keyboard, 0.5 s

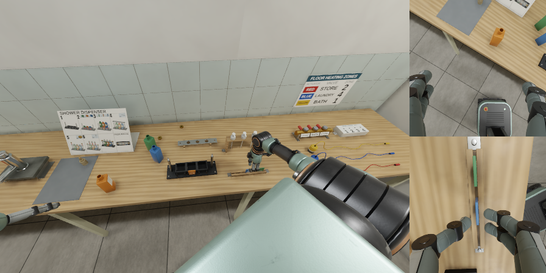R 273 778 481, 0 100 0, 12 0 -99, 18, tips 0 -18 145, 12 17 147, -12 17 147. L -505 470 112, -20 91 37, 82 -5 56, 126, tips 0 75 145, 12 -74 147, -12 -74 147. Base. Head -35 47. Camera 1677, 0 73 68, 100 0 0

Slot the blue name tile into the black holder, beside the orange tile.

R> f28 w1
